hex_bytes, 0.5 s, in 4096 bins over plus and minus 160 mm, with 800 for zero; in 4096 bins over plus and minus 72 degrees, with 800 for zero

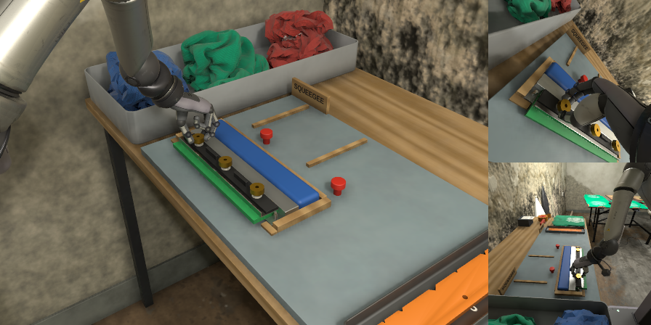R -110 522 860, 0 100 0, 91 0 41, 18, tips 8 24 104, 20 54 105, 4 55 105, -8 36 47. Base. Camera 582, -2 57 82, 100 3 0

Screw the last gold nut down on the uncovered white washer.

7F78008007FF80284AF728158027FE8037E67F7800800800800800800800800800
